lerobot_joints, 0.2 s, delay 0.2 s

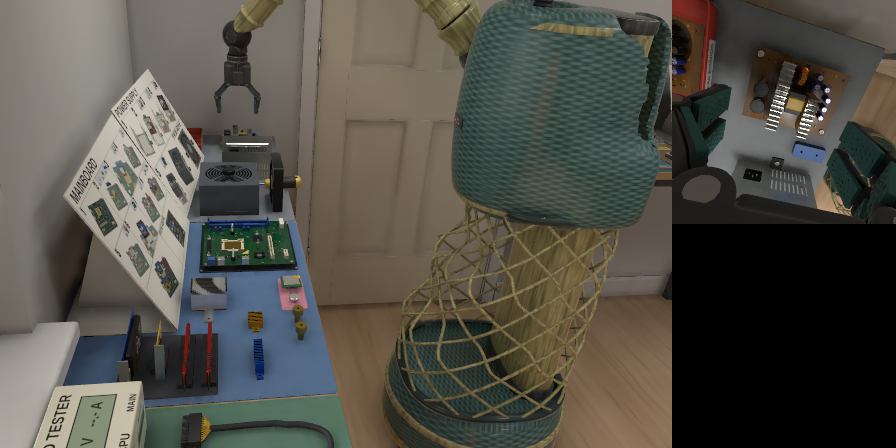R joints 134 11 -15 93 5 -40 64, 771 -460 122, 0 0 -100, -100 -7 0, 102. Torso joints 579. Base. Camera 663 1335 638, -12 -88 -45, -99 9 7
{"j1.pos": 134.2, "j2.pos": 11.4, "j3.pos": -15.2, "j4.pos": 93.0, "j5.pos": 4.6, "j6.pos": -40.5, "j7.pos": 63.8, "grip.pos": 91, "t1.pos": 579.2, "forward.pos": 0.0, "left.pos": 0.0, "turn_left.pos": 0.0}

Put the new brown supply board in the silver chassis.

{"j1.pos": 130.0, "j2.pos": 12.5, "j3.pos": -14.1, "j4.pos": 92.6, "j5.pos": 4.9, "j6.pos": -36.6, "j7.pos": 63.6, "grip.pos": 91, "t1.pos": 580.3, "forward.pos": 0.0, "left.pos": 0.0, "turn_left.pos": 0.0}
